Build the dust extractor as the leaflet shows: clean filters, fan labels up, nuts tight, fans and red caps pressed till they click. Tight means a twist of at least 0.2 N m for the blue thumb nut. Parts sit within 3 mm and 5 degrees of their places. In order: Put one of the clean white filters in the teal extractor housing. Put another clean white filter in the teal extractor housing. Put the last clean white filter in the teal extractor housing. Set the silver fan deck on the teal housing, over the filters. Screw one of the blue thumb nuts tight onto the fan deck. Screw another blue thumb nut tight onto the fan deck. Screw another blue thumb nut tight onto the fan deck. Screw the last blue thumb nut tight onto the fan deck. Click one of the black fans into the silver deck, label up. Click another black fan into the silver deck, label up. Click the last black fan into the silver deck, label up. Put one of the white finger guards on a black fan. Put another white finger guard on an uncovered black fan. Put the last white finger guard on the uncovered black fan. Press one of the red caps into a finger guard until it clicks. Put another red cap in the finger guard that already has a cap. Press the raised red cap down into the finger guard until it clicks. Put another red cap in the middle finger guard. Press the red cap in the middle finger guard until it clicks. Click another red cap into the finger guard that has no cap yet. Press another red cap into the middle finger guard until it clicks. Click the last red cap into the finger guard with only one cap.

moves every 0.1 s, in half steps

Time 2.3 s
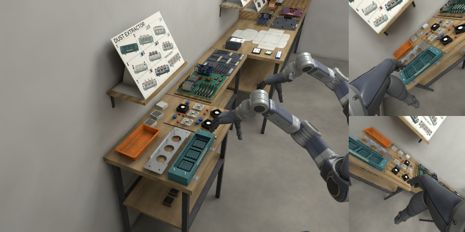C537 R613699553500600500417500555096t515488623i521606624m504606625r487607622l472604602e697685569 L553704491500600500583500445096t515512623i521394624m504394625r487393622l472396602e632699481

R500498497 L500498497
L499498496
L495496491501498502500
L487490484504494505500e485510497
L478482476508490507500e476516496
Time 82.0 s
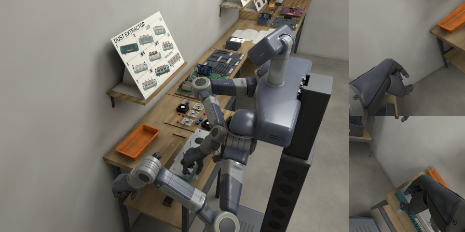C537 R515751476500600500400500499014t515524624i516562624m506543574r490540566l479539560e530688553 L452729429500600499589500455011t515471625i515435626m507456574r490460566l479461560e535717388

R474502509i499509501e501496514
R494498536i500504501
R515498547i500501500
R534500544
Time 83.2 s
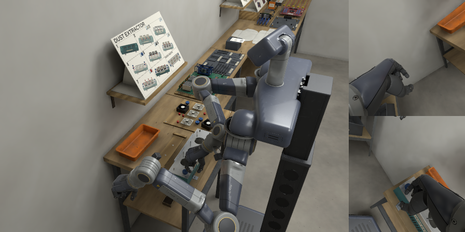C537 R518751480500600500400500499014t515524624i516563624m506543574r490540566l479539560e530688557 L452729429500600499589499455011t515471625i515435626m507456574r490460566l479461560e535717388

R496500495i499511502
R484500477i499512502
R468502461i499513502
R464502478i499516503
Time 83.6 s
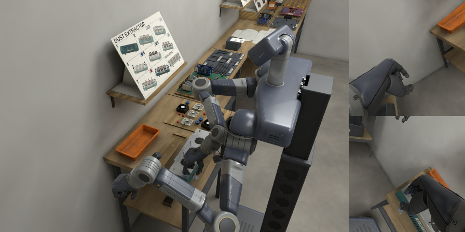C537 R515751476500600500400500498016t515524624i516566625m506543574r490540566l479539560e530688553 L452729429500600499589499455011t515471625i515435626m507456574r490460566l479461560e535717388

R471502509i499513501 L500500500
R492498535i500498500e505494535
R515496547i500494499e507490543
R534498542i500493499e508496535
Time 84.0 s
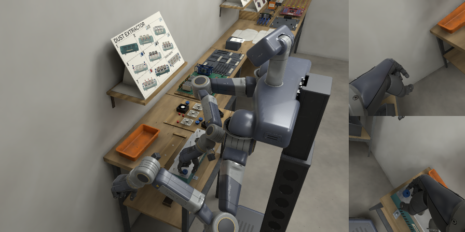C537 R512751481500600500400500499022t515524624i515578626m506543574r490540566l479539560e531687559 L452729429500600499589499454011t515471625i515435626m507456574r490460566l479461560e535717388

R542500525i500490499e505502519
R532500492i501490499e497504487
R510500465i501493499
R489500449i501498500
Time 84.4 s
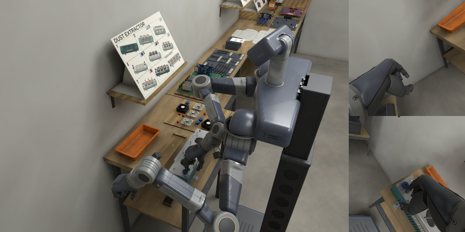C537 R517751483500600501400500500015t515524624i515565624m506543574r490540566l479539560e531688558 L452729429500600499589499454011t515471625i515435626m507456574r490460566l479461560e535717388

R474500441
R465504470i499510502
R467502504i499510502e500492510
R476496528i500504501e503488529
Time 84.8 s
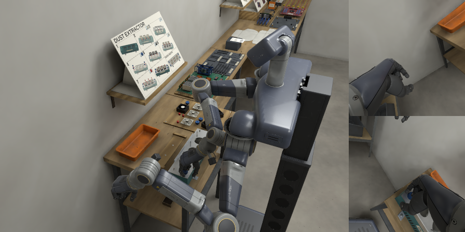C537 R511751476500600501400500499017t515524624i515569625m506543574r490540566l479539560e530688554 L452729428501600500589499455011t515471625i515435626m507456574r490460566l479461560e535717388

R483494532498494501500i500501500
R492496519498464501500
R498498504500430500500e517478571
R500500500500416500500
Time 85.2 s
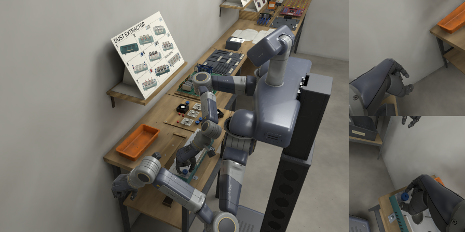C537 R508751480500600500404500472018t515524624i515570625m506543574r490540566l479539560e532685566 L452729429500600499589499454011t515471625i515435626m507456574r490460566l479461560e535717388

R503500500500416500500e520468559
R504498502500422500500
R503498500499430498500e510452525 Le498502501
R502498499497436500500
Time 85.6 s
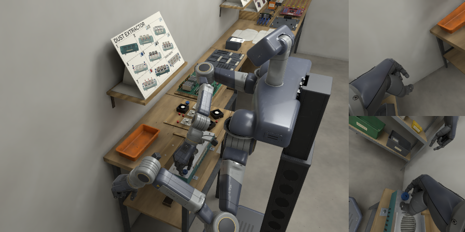C537 R508751480500600501431501427018t515524624i515570625m506543574r490540566l479539560e536677575 L452729429500600499589499455011t515471625i515435626m507456574r490460566l479461560e535717388

R500496500498440501500
R500498500500444500500
R502498499497454500500e504530507
R503498500497474500500
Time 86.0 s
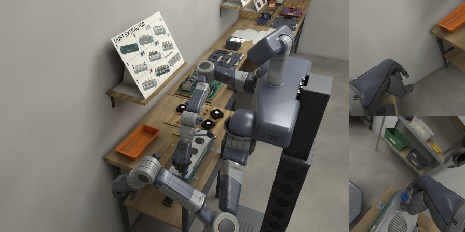C537 R508751480500600500472500404018t515524624i515570625m506543574r490540566l479539560e537678577 L452729429500600499589499455011t515471625i515435626m507456574r490460566l479461560e535717388

hold
hold
Rt500503500i500498500
R503500500t500505500i500496500
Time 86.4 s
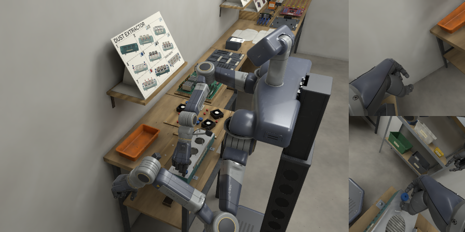C537 R508751480500600500476500403017t515524624i516569625m506543574r490540566l479539560e537679577 L452729429500600499589499455011t515471625i515435626m507456574r490460566l479461560e535717388

hold
R504500499t500504500i500496500
Rt500504500i500496500
R503498500t500499500i500496500
Rt500504499i500496499
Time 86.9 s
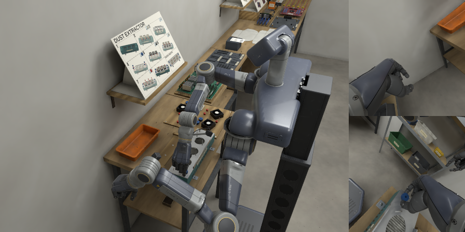C537 R508751480500600500475500403011t515528625i515565626m506543574r490540566l479539560e537679577 L452729429500600499589499455011t515471625i515435626m507456574r490460566l479461560e535717388

R503498500500508500500t501517495i502484495m500500498r500500498l500500498
R503500500500518500500t503530489i504474489m500500497r500500497l501500497
R504500502500522500500t504533486i506470486m500500497e496470493
R503498500500522500500t504534486i506469486m500500497r500500497l501501497
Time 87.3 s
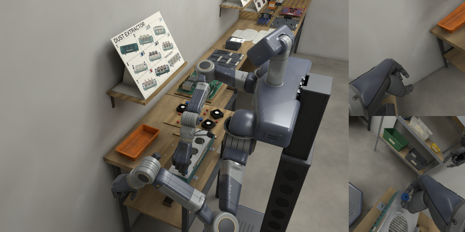C537 R508751480500600500465500406008t514530624i515563625m506543572r490540563l479539557e536675576 L452729429500600499589499455011t515471625i515435626m507456574r490460566l479461560e535717388

R503498500501522502500t505533486m500500497r500500497
R503498500501522502500m500500497l500500498
R503498500498524501500t507533485m500500497r500500497l500500498
R503498500498524501500
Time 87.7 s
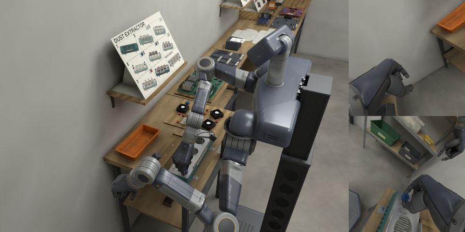C537 R508751480500600500450500414008t511530624i516562625m507543568r490540560l479540554e536671574 L452729429500600499589499455011t515471625i515435626m507456574r490460566l479461560e535717388

R503498500500524500500t509534485m500500497r500501497l500501498
R503498500500524500500t511533486i505470486m500500497l500501498
R503498500500522500500e496504493
R501498502500522500500t513533486m500501498r499501498l500501499
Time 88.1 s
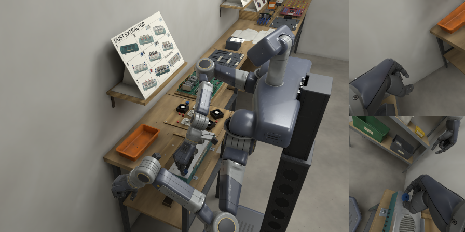C537 R509751479500600500437500422007t509531624i516562625m507544565r490541558l479541552e535672573 L452729429500600499589499455011t515471625i515435626m507456574r490460566l479461560e535717388

R501498502500524500500
R503498500500524500500
R503498500501524502500t515533485m500501499r500502499l500500499
R501498502501524502500
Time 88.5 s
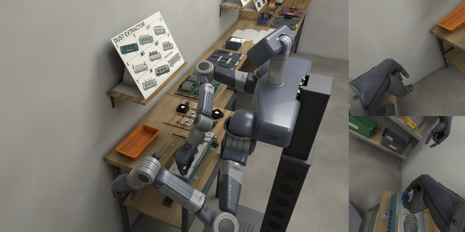C537 R509751479500600500423500436008t509531624i517562625m507545564r490542556l478542551e534675572 L452729429500600499589499455011t515471625i515435626m507456574r490460566l479461560e535717388

R501498502500524500500e494508487
R503498500500524500500
R503498500500524500500t516533485i504471486
R501498502500524500500
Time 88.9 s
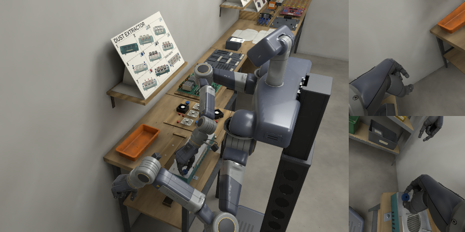C537 R508751479500600500413500450008t509531623i517562625m507545563r490543556l478542551e533678569 L452729429500600499589499455011t515471625i515435626m507456574r490460566l479461560e535717388

R503498500502524499500t518534485i504471486e492504478
R503498500502524499500
R503500500501524502500
R503498500501524502500t519534485
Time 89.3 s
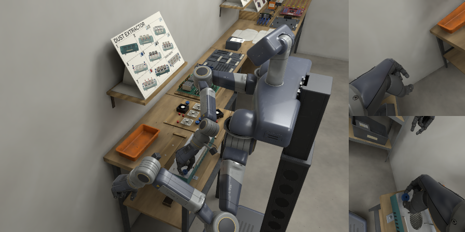C537 R508751479500600500406500466008t508531624i517562625m507545563r490543556l478542551e532679565 L452729429500600499589499455011t515471625i515435626m507456574r490460566l479461560e535717388

R501498502500524500500e493504479
R501498502500524500500t520534484i504471487
R503498500500524500500
R503498500500526500500t521535484
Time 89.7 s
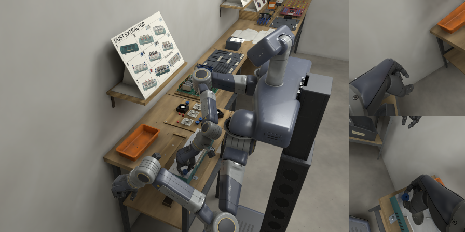C537 R508751479500600500402500482008t508531624i517562625m507545563r490543556l478542551e531680561 L452729429500600499589499455011t515471625i515435626m507456574r490460566l479461560e535717388

R501498502500526500500
R501500504503526500500e494502474
R510500502499492498500t492514494i505472486
Rt490500502
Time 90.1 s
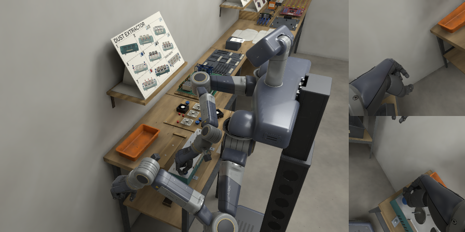C537 R507751478500600500400500495000t529562610i517554623m507545563r490543556l478542551e530681559 L451730428501600500589499455011t515471625i515435626m507456574r490460566l479461560e535717388

hold
Rt492501501i505475487
R515498503
R517498504502498499500
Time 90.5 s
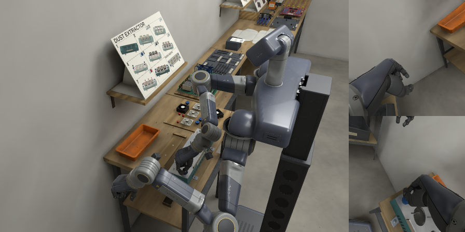C537 R507751478500600498401499489000t527562613i516555624m507545563r490543556l478542551e530681559 L452729429500600499589499454011t515471625i515435626m507456574r490460566l479461560e535717388

R515498506t492501500i505474486
Rt492495503i504479490m500501498r500501498l500501499
Rt491488507i502487494m500501497l500501498
Rt490480510i500496498r500501498
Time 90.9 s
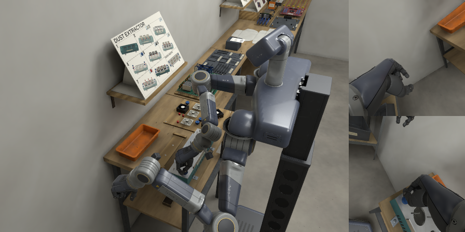C537 R507751478500600498401499488000t526560614i516556624m507546561r490544554l478543549e530681559 L452729429501600499589499455011t515471625i515435626m507456574r490460566l479461560e535717388

Rt490476510i499501500m500500499
Rm500499503r500499502l501499502
Rt492487505i500494498m500498505r500498504l501498504
Rt492489504i501492497m500498505r500498504
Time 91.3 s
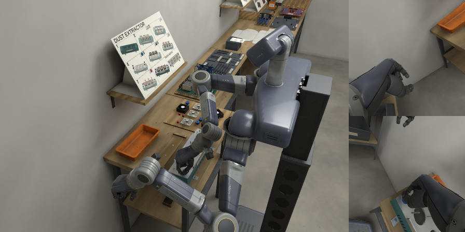C537 R507750478500600498401499488000t525553618i516559625m507545563r490543556l478541551e530681559 L452729428500600500589499455011t515471625i515435626m507456574r490460566l479461560e535717388

R511498507t492481506i500501500m500500504r500499503
R511494507t491468507i499514501m500498505r500499506l501499505
R511490507t491464507i499519501m499499507r500498505l500499504
R509494508t490465504i499517500m499500505r500499503
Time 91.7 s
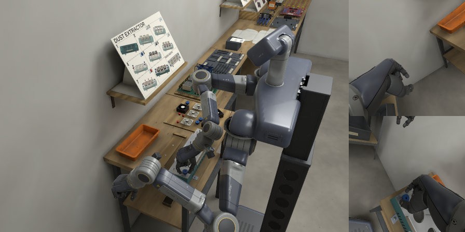C537 R509749478500600499401500488012t519530624i515570626m507543569r490541562l479540556e530681560 L452729429500600499589499454011t515471625i515435626m507456574r490460566l479461560e535717388

R503490503t494481500i500508500m500501504r500500502l500500502
R501484502t498495499m500501503r500500502
R504476505500498500500t500502500m500500502
R506464516500492500500r500500502l500500502
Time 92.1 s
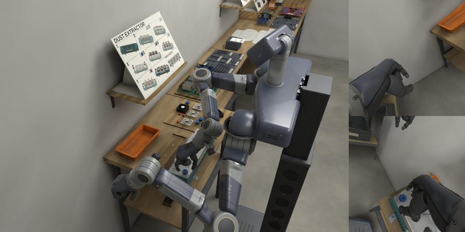C537 R509745480500600499401500487032t514514624i515578625m506544574r490540564l478540558e531679561 L452729429500600499589499454011t515471625i515435626m507456574r490460566l479461560e535717388

R509452536500482500500e515464553 Le497500500
R513446554500472500500e531456581
R516454573500468500500l501500501e547462598
R516466583500466500500e565472613
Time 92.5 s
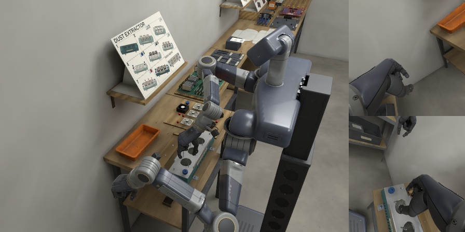C537 R511735493500600499406500466031t515515625i515578626m506544574r490540566l479539560e537671577 L452729429500600499589499454011t515471625i515435626m507456574r490460566l479461560e535717388

R519482588500464500500e580482613
R521494592500464500500e594484607
R520502593500464500500e602486595
R520506593500464500500e604488575
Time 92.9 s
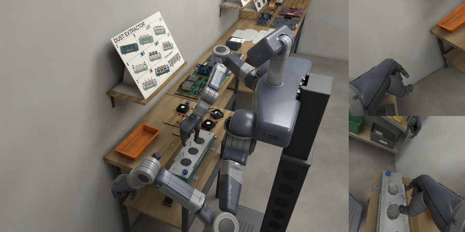C537 R515734510500600499417500445031t515515625i515578626m506544574r490540566l479539560e557667600 L452729429500600499589499454011t515471625i515435626m507456574r490460566l479461560e535717388

R520510593500464500500e603490562
R520514593503464500500
R518516594503464500500
R518518594500464500500
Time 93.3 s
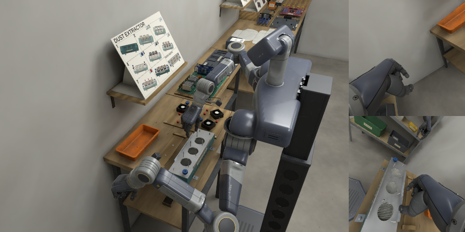C537 R518737531500600500434500425031t515515625i515578626m506544574r490540566l479539560e579668613 L452729429500600499589499455011t515471625i515435626m507456574r490460566l479461560e535717388

R518516591500462500500
R520518590500462500500
R520518590500462500500e552550506
R520520590503462500500e538536502
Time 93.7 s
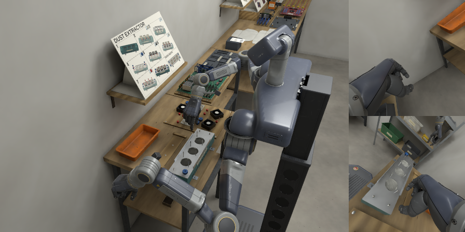C537 R522741554500600499460499408031t515515625i515578626m506544574r490540566l479539560e596681616 L452729429500600499589499455011t515471625i515435626m507456574r490460566l479461560e535717388

R518522591503464500500e523526499
R518524591502464499500e516518500
R519524588502462499500e502514499
R517528587503464500500e496512498
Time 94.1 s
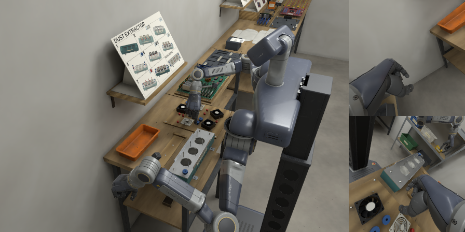C537 R526746573500600500487499401031t515515625i515578626m506544574r490540566l479539560e600686616 L452729429500600499589499455011t515471625i515435626m507456574r490460566l479461560e535717388

R515532578503466500500e487514497
R515534565502470499500e482514497
R510532546502480499500e485512497
R506524526503488500500e486504499
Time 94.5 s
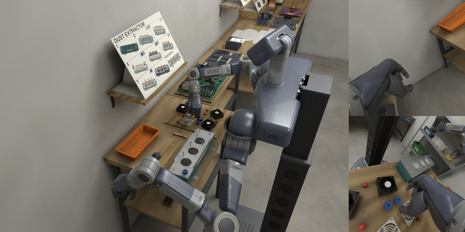C537 R528753586500600499504499400031t515515625i515578626m506544574r490540566l479539560e598689616 L452729429500600499589499455011t515471625i515435626m507456574r490460566l479461560e535717388

R503510510e492502499
hold
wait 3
R500500500
hold
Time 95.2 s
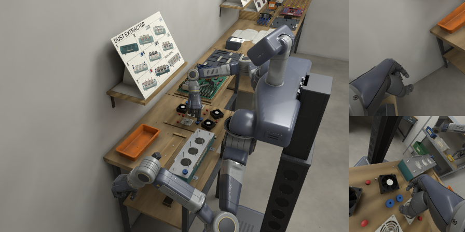C537 R529754587500600501507501400031t515515625i515578626m506544574r490540566l479539560e598689616 L452729429500600499589499455011t515471625i515435626m507456574r490460566l479461560e535717388

R502500499
hold
hold
R504510499t501503500i500497500
R507520499499500498500t501505500i500495500
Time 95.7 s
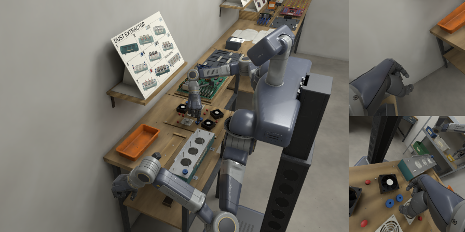C537 R529755587500600501507501400030t515516625i515578626m506544574r490540566l479539560e598690616 L452729429500600499589499455011t515471625i515435626m507456574r490460566l479461560e535717388

R507524499t500505500i500495500
R504522499t500505500i500495500
R502520499t500504500i500495500
R502518499t500505500i500495500
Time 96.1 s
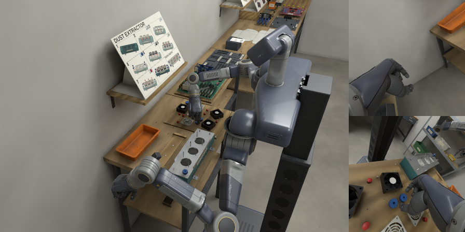C537 R529760587501600500506500400022t515521625i515572626m506544574r490540566l479539560e598693615 L452729429500600499589499455011t515471625i515435626m507456574r490460566l479461560e535717388

R503514500t500505500i500494500
R501508502t500505500i500494500e497498500
R500504500t500505500i500494500
Rt500505500i500494500
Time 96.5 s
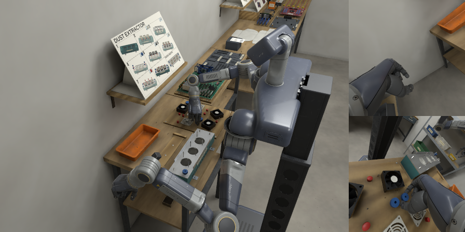C537 R529763587501600500506500400012t515527625i515565626m506544574r490540566l479539560e597693615 L452729429500600499589499455011t515471625i515435626m507456574r490460566l479461560e535717388

Rt500502499i500497499
Rt500507498i501493498m500500499r500500499l500500499
Rt501512496i502488496m500500497r500500497l500500497
Rt501515496i502486496
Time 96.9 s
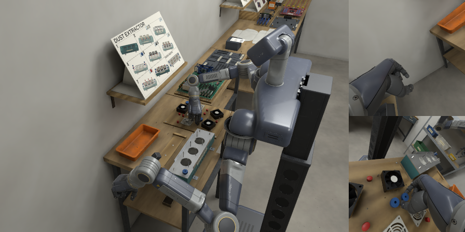C537 R529763587501600500507500400010t515528624i516563625m506544572r490540564l479540558e597693615 L452729429500600499589499455011t515471625i515435626m507456574r490460566l479461560e535717388

Ri502486495m500500497r500500497l501500497
Rt501514496i502485495m500500497r500500497l501500498
R503496500m500500497l501500498
R503484500t502515496i502486496m500500497r500500497l500500498
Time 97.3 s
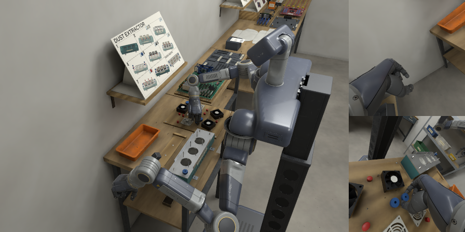C537 R529762587501600500507500400010t515528624i516563625m506544569r491540561l479540555e597693615 L452729429500600499589499455011t515471625i515435626m507456574r490460566l479461560e535717388

R501470494
R494464474m500500497r500500497l500500498
R485464450e486486501
R477464428m500500497r499501498l500501498e472484500
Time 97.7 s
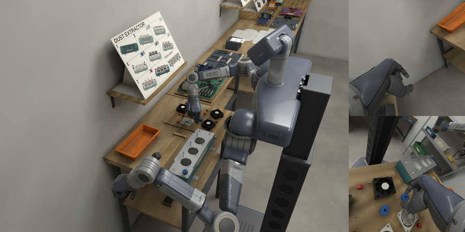C537 R527755579501600500506500400010t515529624i516563625m506544565r491540558l479540553e596691615 L452729429500600499589499455011t515471625i515435626m507456574r490460566l479461560e535717388

R473462414e462486498
R472464409e458486496
R472464409m500501498r500501499l500501499e450486492
R472464409e447488489
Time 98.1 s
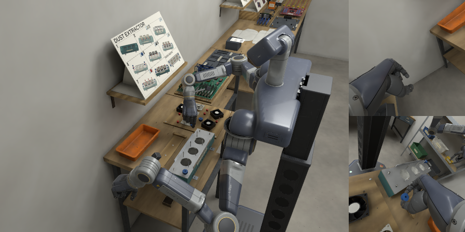C537 R520747559501600500507500400010t515529624i516563625m506545563r490541557l478541552e586687614 L452729429500600499589499455011t515471625i515435626m507456574r490460566l479461560e535717388

R472466406e440488484
R472468406t503515496r500502499e437486480
R470472408e436490475
R470476408498502501500e435486471
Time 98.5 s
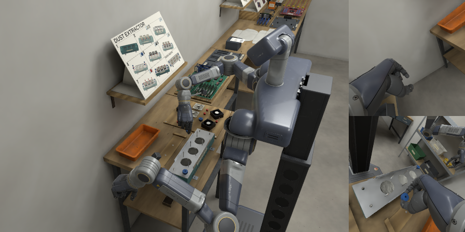C537 R513740538501600500506500400010t515529624i516563625m506545562r490543556l478541551e572684610 L452729429500600499589499455011t515471625i515435626m507456574r490460566l479461560e535717388

R472480406e431488464
R471486405e430494456
R469492406e431496451
R471498405e429496442
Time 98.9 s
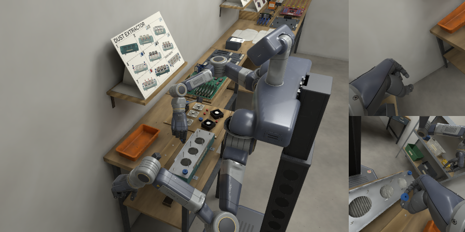C537 R507738520501600500506500400010t516529624i516563625m506545562r490543556l478541551e556682600 L452729429500600499589499455011t515471625i515435626m507456574r490460566l479461560e535717388

R471506405e435504437
R472512406498500501500e440508433
R473520408e444510429
R475524417e451516429
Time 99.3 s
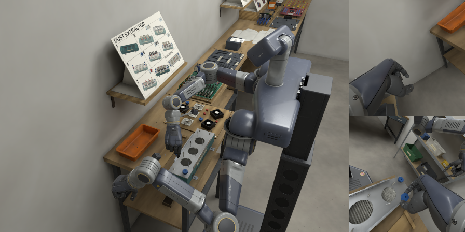C537 R499741496501600500506500400010t516529624i516563625m506545562r490543556l478541551e542683585 L452729429500600499589499455011t515471625i515435626m507456574r490460566l479461560e535717388

R477522428e462514435
R486522449e476510455
R492520468
R496510485
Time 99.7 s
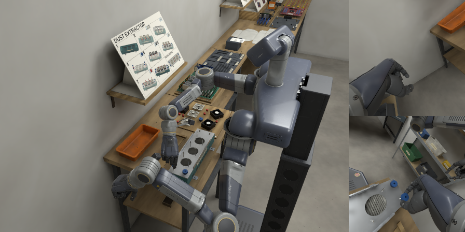C537 R496746486501600500506500400010t516529624i516563625m506545562r490543556l478541551e536685574 L452729429500600499589499455011t515471625i515435626m507456574r490460566l479461560e535717388

hold
hold
hold
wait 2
R504498502
